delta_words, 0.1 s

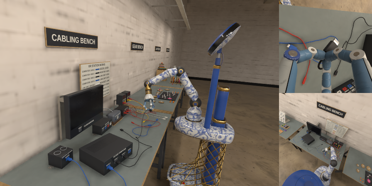R 126 523 1462, 11 84 -53, -77 -27 -59, 0, tips 0 -8 134, 5 3 131, -7 7 135. Base. Camera 702, 1 24 97, 100 -6 0

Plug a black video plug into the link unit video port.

R left 8 up 1 near 1 cw 9 open 25t500523478i475485471m528481464 B500500500
